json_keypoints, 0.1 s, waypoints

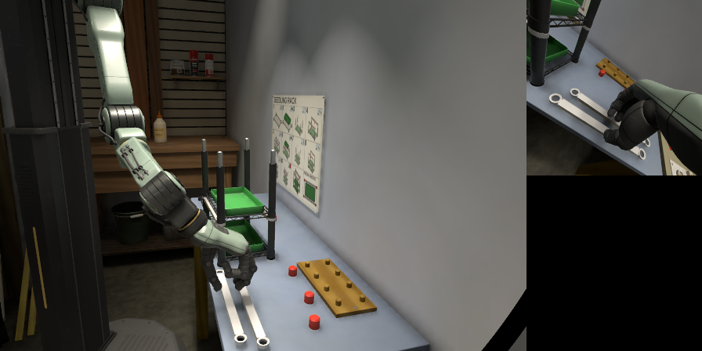R 522 -333 61, 3 1 -100, 93 37 3, 27, tips 19 33 148, 31 79 150, 8 79 150, -13 49 80. Base. Camera 666 -1016 476, -10 97 -23, 99 10 2
{"arm": {"points": [518.3, -334.6, 180.8, 499.9, -341.6, 60.1, 543.5, -324.3, 61.6], "thumb": [19.4, 33.2, 148.5], "index": [31.2, 79.1, 149.6], "middle": [8.4, 79.3, 149.8], "ring": [-13.5, 48.8, 79.9]}, "base": [0.0, 0.0, 0.000]}

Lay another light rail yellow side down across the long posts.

{"arm": {"points": [517.6, -334.0, 165.8, 499.8, -341.3, 45.0, 543.5, -324.6, 46.7], "thumb": [19.5, 33.0, 148.5], "index": [31.2, 79.2, 149.6], "middle": [8.6, 78.9, 149.8], "ring": [-13.4, 48.8, 80.0]}, "base": [0.1, 0.0, 0.000]}
